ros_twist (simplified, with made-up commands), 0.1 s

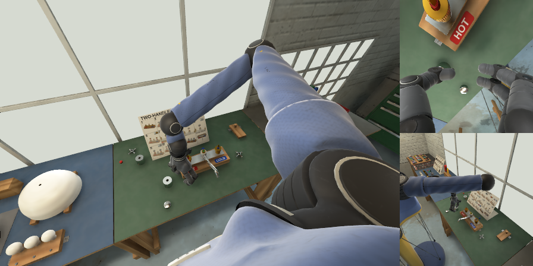R 507 -207 113, 0 0 -100, -94 -34 0, 44, tips 0 -34 159, 15 33 161, -15 32 160. Base. Camera 124 -53 852, 58 -40 -71, -57 -82 0

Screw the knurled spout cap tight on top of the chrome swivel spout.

twist: {linear: {x: -0.088, y: 0.234, z: -0.094}, angular: {x: -0.03, y: 0.01, z: 0.70}}
gripper: {position: 0.044}
thumb: {thumb_x: 0.000, thumb_y: 0.000, thumb_z: 0.000}
index: {index_x: 0.000, index_y: 0.000, index_z: 0.000}
middle: {middle_x: 0.000, middle_y: 0.000, middle_z: 0.000}
cmd_vel: {linear: {x: 0.000, y: 0.000}, angular: {z: 0.00}}
